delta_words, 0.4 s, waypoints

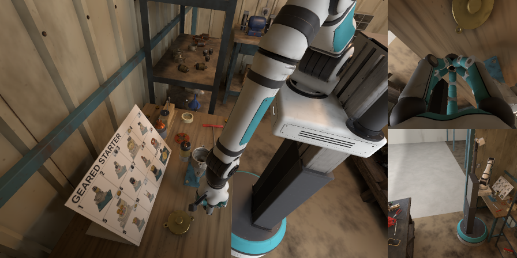R 109 632 276, 0 100 0, 15 0 99, 17, tips 0 -16 146, 14 -5 146, 9 13 146, -10 15 146, -16 -5 146. Camera 1498, 6 70 72, 100 -8 0

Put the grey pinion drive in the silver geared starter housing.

R left 10 up 68 away 69 ccw 6 close 16t500515491i481508487m488482487r510482488l523506486
